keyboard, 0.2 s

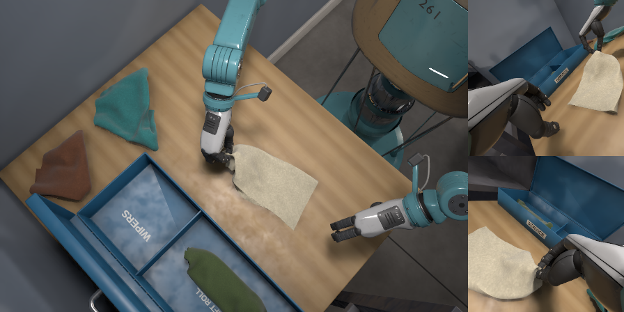R -12 853 266, 23 97 -12, -51 2 -86, 0, tips 16 37 125, 22 52 125, 4 52 126. L 242 825 105, -29 96 1, 87 26 42, 36, tips 15 -21 124, 21 -73 125, 4 -73 125. Base. Camera 1773, 1 96 29, 100 -1 0

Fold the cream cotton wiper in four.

R> d8 r12 s5 k2 l3
